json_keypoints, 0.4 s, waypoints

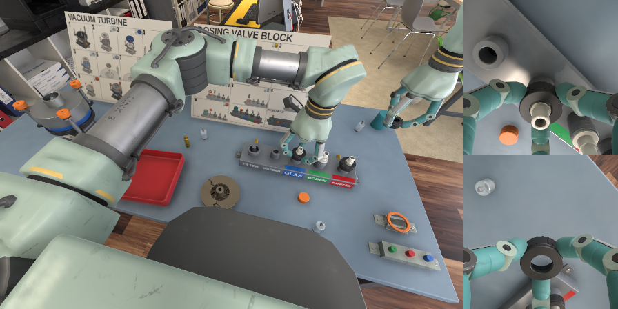R 590 -319 135, -1 0 -100, -98 -20 1, 31, tips 0 -22 145, 20 12 146, -21 13 145. L 467 -84 67, 1 1 -100, 96 -28 0, 31, tips 0 23 146, 20 -11 146, -21 -12 146. Base. Head 14 52. Camera 100 17 487, 59 15 -79, 25 -97 0
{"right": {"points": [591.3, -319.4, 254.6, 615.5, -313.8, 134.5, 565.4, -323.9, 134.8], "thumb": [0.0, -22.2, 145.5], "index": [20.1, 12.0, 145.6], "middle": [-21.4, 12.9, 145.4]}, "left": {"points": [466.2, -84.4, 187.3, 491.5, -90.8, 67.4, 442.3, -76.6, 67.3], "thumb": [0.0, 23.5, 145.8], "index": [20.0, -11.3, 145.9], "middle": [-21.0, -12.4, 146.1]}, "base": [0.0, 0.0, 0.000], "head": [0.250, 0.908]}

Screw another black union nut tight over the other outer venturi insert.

{"right": {"points": [590.9, -319.5, 254.3, 608.0, -315.3, 134.2, 572.3, -322.5, 134.4], "thumb": [0.0, -4.3, 137.4], "index": [-5.8, -1.3, 130.6], "middle": [5.4, 0.4, 131.3]}, "left": {"points": [465.2, -83.6, 188.6, 468.6, -101.5, 68.7, 463.2, -65.8, 68.6], "thumb": [0.0, 3.9, 136.1], "index": [-5.0, 2.7, 130.9], "middle": [4.6, 2.0, 131.2]}, "base": [0.0, -0.1, 0.000]}
